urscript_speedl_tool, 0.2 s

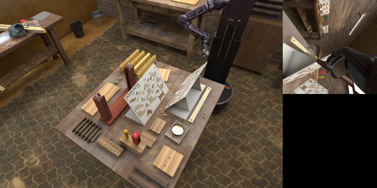R 436 1008 1213, -64 54 -55, 42 -36 -84, 8, tips 8 31 102, 21 49 104, 1 52 105, -8 34 48, -16 30 49. Base. Camera 1232, -6 77 64, 100 8 0

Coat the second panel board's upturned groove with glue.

speedl(in_tool([0.000, 0.000, 0.000, 0.00, 0.00, 0.00]), a=5)
rq_move(255)
set_thumb([0.000, 0.000, 0.000])
set_index([0.000, 0.000, 0.000])
set_middle([0.000, 0.000, 0.000])
set_ring([0.000, 0.000, 0.000])
set_little([0.000, 0.000, 0.000])
set_base([0.045, 0.323, -0.20])
